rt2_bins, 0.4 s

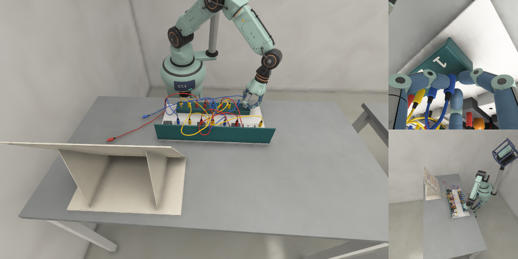R 438 297 60, 4 -26 -96, 99 17 0, 14, tips 0 -14 133, 14 9 141, -9 11 132. Base. Camera 1130 -36 688, -67 6 -74, 11 99 -2

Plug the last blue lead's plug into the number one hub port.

0 128 129 126 125 120 128 255 128 128 128 128 128 128 128 128 128 128 128 128
